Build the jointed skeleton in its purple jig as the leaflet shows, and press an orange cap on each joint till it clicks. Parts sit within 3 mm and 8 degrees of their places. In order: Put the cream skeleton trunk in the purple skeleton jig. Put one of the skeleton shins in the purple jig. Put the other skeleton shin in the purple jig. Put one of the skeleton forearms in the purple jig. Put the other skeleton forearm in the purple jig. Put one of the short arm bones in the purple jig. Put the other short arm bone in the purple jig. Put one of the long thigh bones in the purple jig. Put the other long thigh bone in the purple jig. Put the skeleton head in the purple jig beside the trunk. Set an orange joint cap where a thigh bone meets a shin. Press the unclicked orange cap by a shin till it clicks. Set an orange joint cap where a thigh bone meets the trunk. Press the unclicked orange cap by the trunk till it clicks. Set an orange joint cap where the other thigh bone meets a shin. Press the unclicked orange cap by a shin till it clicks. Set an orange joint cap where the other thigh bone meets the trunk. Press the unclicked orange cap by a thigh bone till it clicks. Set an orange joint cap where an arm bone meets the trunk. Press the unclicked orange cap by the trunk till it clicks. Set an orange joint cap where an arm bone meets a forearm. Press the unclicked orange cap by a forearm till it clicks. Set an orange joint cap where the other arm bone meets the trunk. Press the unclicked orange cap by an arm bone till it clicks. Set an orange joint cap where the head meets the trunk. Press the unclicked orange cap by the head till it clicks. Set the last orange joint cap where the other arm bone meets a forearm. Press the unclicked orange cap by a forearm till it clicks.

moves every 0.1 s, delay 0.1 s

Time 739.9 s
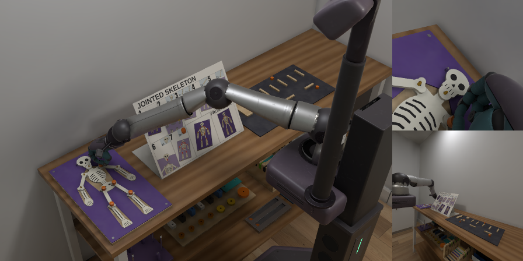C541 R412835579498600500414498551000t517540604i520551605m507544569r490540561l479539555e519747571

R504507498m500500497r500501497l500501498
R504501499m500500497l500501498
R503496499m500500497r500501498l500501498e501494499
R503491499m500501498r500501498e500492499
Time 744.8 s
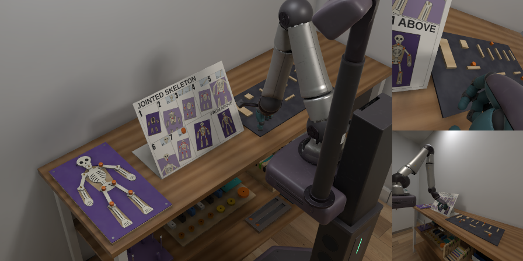C541 R564819618500600499505501600013t518527606i518567608m506544574r490540566l478539560e574681580

R559500546501513500500
R557500547501513499500
R555500549501513499500
R551501553500513500500
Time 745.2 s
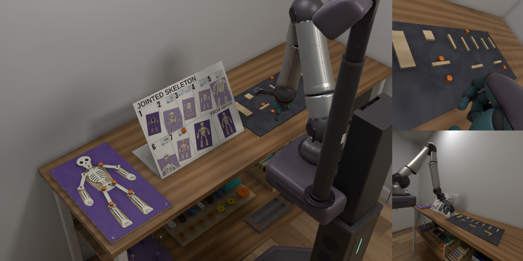C541 R582819633499600499520501598013t518527606i518567608m506544574r490540566l478539560e583682586

R547502556500513500500
R541503561500513500500
R534505564500513499500
R525507567500514499500
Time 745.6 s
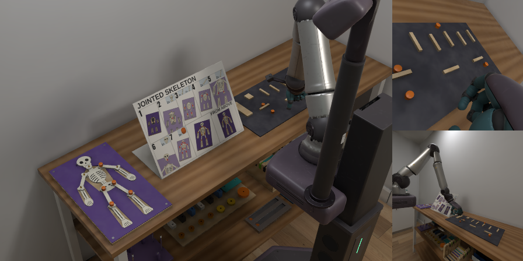C541 R598820651499600499534501594013t518527606i518567608m506544574r490540566l478539560e586687593

R517508569501514499500
R506508571501513500500
R497508572502512500500
R487508572502512500500e422593512
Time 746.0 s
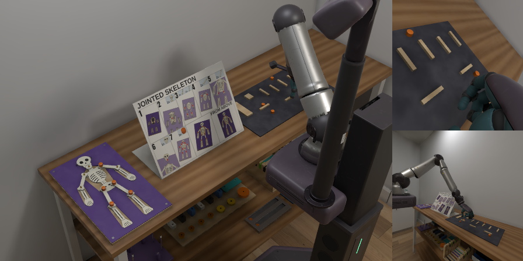C541 R605823673499600498548502587013t518527606i518567608m506544574r490540566l478539560e570701602

R479508570501512499500e437598510
R472509567501511499500e457595509
R469510562501510499500
R470511554501507499500
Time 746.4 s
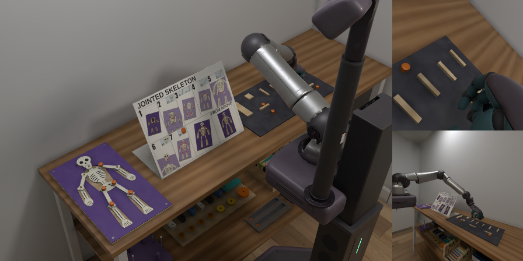C541 R600826696499600499560501580013t518527606i518567608m506544574r490540566l478539560e549730606

R473511545500505499500
R479509535
R484507526
R491504515
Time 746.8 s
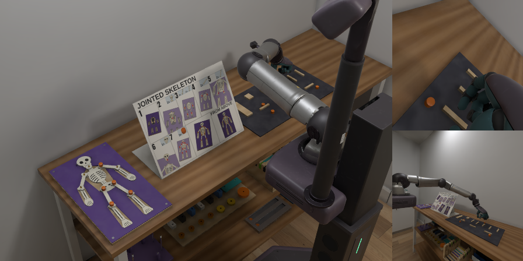C541 R591830712500600499565501576013t518527606i518567608m506544574r490540566l478539560e549749610

hold
hold
R500499500
hold
hold
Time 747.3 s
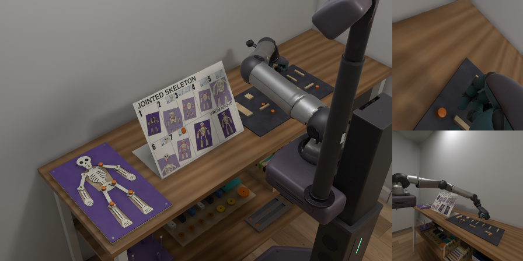C541 R588831716500600499565501576013t518527606i518567608m506544574r490540566l478539560e551752612

R500502503
R500505506
R501511510501501500500
R501516511
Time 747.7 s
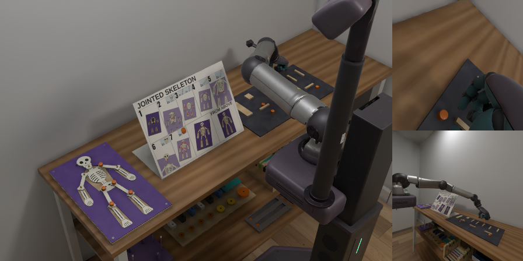C541 R588832718500600499565501576013t518527606i518567608m506544574r490540566l478539560e552753612

R501518509
R500517505
R500513502
R500509500
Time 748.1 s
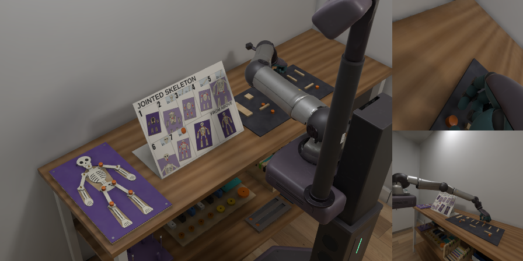C541 R588837721500600500566500575013t518527606i518567608m506544574r490540566l478539560e556759615

R500505499
R500502499
hold
hold
